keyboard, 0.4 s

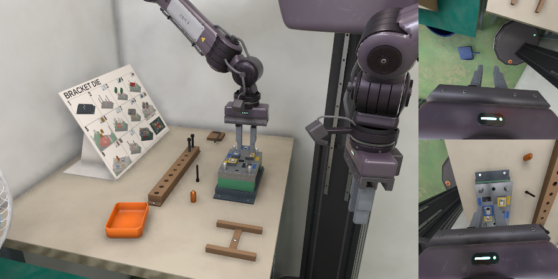R 96 400 877, 1 100 0, -97 1 26, 24. L 247 347 496, -1 100 0, 14 0 99, 24. Camera 531, 0 39 92, 100 1 0

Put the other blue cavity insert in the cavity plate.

R> d3 f12 s3 e1 x22
